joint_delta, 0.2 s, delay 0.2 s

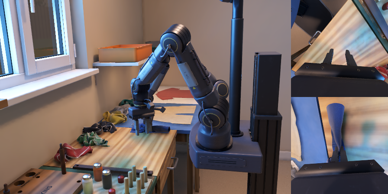R joints -37 53 -38 110 -16 32 22, 432 -209 782, 1 -32 -95, -3 95 -32, 5. L joints -9 25 9 116 -31 50 -11, 387 134 891, 0 0 -100, 77 64 0, 39. Torso joints 468. Base. Camera 44 1354 1353, 25 -94 -23, -97 -25 -4

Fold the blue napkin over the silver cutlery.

R519483515498506509480527 B500500500
